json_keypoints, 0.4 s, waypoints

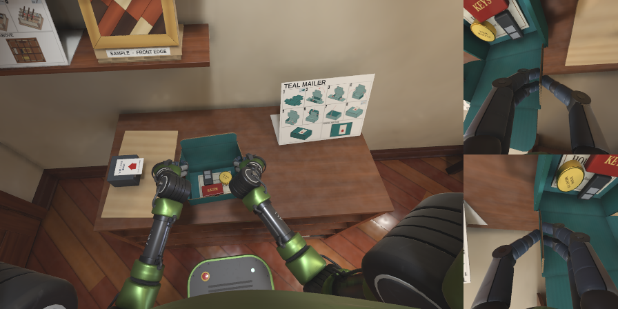R 517 -97 160, 63 21 -75, -32 95 -2, 0, tips 0 -6 144, 12 8 146, -12 7 146. L 512 144 184, 62 -22 -76, 37 93 3, 0, tips 0 8 144, 12 -7 146, -12 -6 145. Base. Camera 98 -7 956, 49 -6 -87, -11 -99 0
{"right": {"points": [441.0, -121.4, 249.4, 520.3, -106.2, 160.1, 513.8, -87.3, 159.8], "thumb": [0.0, -6.4, 144.3], "index": [11.5, 8.1, 146.0], "middle": [-11.5, 6.9, 145.7]}, "left": {"points": [438.3, 170.4, 275.2, 515.8, 152.9, 184.7, 508.5, 134.3, 184.2], "thumb": [0.0, 7.7, 143.8], "index": [11.5, -6.9, 145.6], "middle": [-11.5, -5.7, 145.3]}, "base": [0.0, 0.0, 0.000]}

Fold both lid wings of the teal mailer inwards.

{"right": {"points": [403.1, -99.3, 213.5, 501.7, -94.5, 144.6, 498.2, -74.8, 143.8], "thumb": [0.0, 15.4, 131.1], "index": [11.5, -12.3, 135.8], "middle": [-11.5, -7.7, 137.7]}, "left": {"points": [415.8, 132.3, 262.5, 501.9, 134.0, 178.4, 499.6, 114.2, 177.9], "thumb": [0.0, -13.7, 131.7], "index": [11.5, 12.2, 136.5], "middle": [-11.5, 8.3, 138.0]}}
